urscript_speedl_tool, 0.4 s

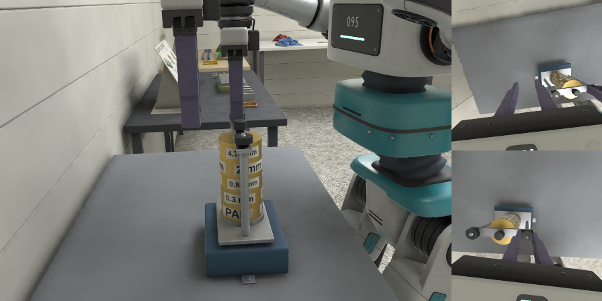R 15 214 816, 0 100 -1, 5 1 100, 30. L -53 147 570, 0 100 0, -5 0 100, 44. Base. Camera 473, -1 34 94, 100 4 0

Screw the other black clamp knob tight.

speedl(in_tool([0.000, 0.000, 0.000, -0.02, 0.00, 0.98]), a=5) # right
rq_move(255) # right
speedl(in_tool([0.000, 0.000, 0.000, 0.00, 0.00, 0.00]), a=5) # left
rq_move(167) # left
set_base([0.000, 0.000, 0.000])
